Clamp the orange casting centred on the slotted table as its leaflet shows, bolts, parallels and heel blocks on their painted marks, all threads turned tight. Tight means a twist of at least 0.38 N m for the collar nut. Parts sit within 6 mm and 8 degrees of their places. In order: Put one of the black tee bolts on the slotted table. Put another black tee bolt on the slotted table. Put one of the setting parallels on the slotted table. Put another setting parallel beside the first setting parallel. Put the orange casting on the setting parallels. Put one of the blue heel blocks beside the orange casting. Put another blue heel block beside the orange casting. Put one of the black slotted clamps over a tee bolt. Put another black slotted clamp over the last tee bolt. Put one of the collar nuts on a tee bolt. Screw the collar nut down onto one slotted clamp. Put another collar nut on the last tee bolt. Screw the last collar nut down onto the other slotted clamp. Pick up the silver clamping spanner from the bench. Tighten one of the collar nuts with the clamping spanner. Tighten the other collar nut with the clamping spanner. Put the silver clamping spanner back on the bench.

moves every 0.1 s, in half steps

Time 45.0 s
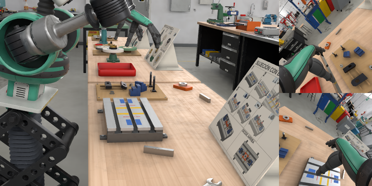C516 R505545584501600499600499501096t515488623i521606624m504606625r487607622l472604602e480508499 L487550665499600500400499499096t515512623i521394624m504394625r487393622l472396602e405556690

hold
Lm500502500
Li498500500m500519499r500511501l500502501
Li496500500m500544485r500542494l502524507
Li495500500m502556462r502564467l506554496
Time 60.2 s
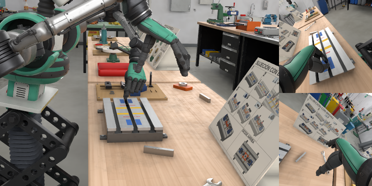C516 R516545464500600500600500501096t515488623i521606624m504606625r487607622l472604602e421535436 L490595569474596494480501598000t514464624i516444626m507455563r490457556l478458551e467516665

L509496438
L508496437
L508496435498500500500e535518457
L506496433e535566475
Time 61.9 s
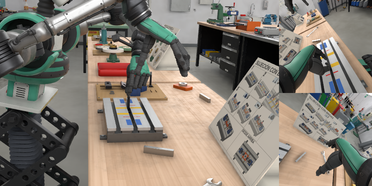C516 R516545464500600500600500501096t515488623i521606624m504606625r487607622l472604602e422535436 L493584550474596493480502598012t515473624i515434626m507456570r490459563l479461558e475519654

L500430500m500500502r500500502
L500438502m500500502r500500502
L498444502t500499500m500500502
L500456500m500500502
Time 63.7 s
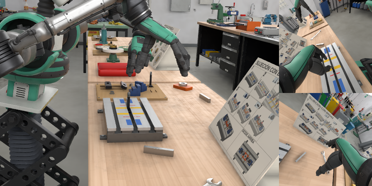C516 R516545464500600500600500501096t515488623i521606624m504606625r487607622l472604602e421535436 L494566552475596493478501597013t515473624i515433626m507457574r490460566l479461560e471513656

L521510536502488498500e478484521
L526512545500484498500e473484526
L527512553500480496500e466486534
L530510561500478496500e461486539
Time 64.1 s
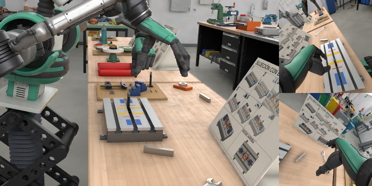C516 R516545464500600500600500501096t515488623i521606624m504606625r487607622l472604602e421535436 L498569559477597491469502595013t515473624i515433626m507457574r490460566l479461560e466510662

L529510569498476496500e455486540
L527510575496472497500e449490543
L524510578494470497500e443496547
L522510580492468499500e439498548
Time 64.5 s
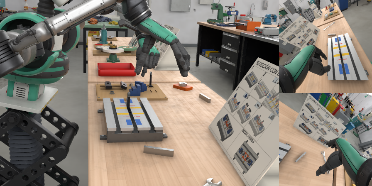C516 R516545464500600500600500501096t515488623i521606624m504606625r487607622l472604602e421535436 L505571574482597483450506587013t515473624i515433626m507457574r490460566l479461560e456508671

L516510581488468499500e433504549
L510508577484466500500e429512549
L505508570480466500500e429522547
L500506563474468499500e425528546
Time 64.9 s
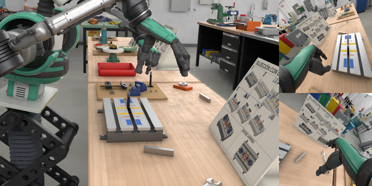C516 R516545464500600500600500501096t515488623i521606624m504606625r487607622l472604602e421535436 L507573587486595471434513574013t515473624i515433626m507457574r490460566l479461560e442511681

L492506553470468500500e425544544
L492500545468472500500e427558541
L491496537468476500500e430568537
L494492529469484498500e441584529
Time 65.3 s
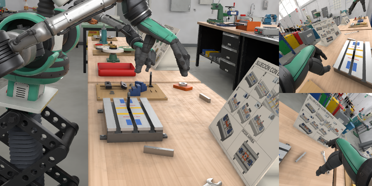C516 R516545464500600500600500501096t515488623i521606624m504606625r487607622l472604602e421535436 L506573597495586449420527554013t515473624i515433626m507457574r490460566l479461560e427522690

L496488519473492495500e452590520
L501488510477500493500
Re500502498 L504484500481506492500e486592504
L505484491483510496500e500590498
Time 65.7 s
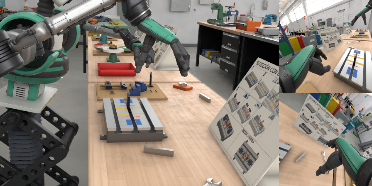C516 R516545464500600500600500501096t515488623i521606624m504606625r487607622l472604602e421535436 L506570599500574432420541544013t515473624i515433626m507457574r490460566l479461560e420540693

L505482479485514496500e521580489
L506484471488516499500e531574486
L507482459490518499500e546566480
L506482451494522501500e559556475
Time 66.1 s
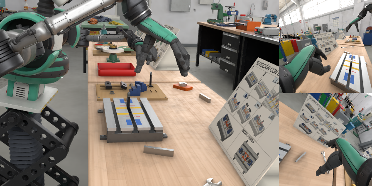C516 R516545464500600500600500501096t515488623i521606624m504606625r487607622l472604602e421535436 L507566592493567427426546549013t515473624i515433626m507457574r490460566l479461560e426556690

L503482441496524500500e565544472
L498482436500526500500e571530469
L491484431504528498500e574520467
L487484429508530497500e578508464
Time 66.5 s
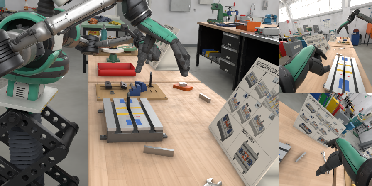C516 R516545464500600500600500501096t515488623i521606624m504606625r487607622l472604602e421535436 L506563581481567428435546560013t515473624i515433626m507457574r490460566l479461560e440563683

L485486427512530497500e578498460
L483488430516528496500e576486460
L479490432519528494500e573478459
L476496436523526491500e570470459
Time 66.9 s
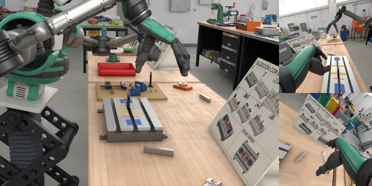C516 R516545464500600500600500501096t515488623i521606624m504606625r487607622l472604602e421535436 L502561566468575442453540578013t515473624i515433626m507457574r490460566l479461560e456561675

L477496442525524491500e564464460
L480500450525522491500e558458461
L481502458525520491500e551456459
L483504464527518491500e544454462
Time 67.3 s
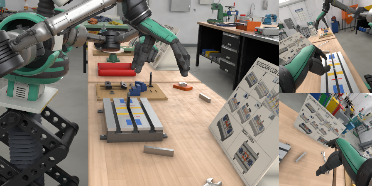C516 R516545464500600500600500501096t515488623i521606624m504606625r487607622l472604602e421535436 L498562557465585460467529590013t515473624i515433626m507457574r490460566l479461560e468553667

L486506471527516491500e538454465
L489506477525514489500e531454470
L490508481523510489500e525458473
L492504485521508489500e519462475
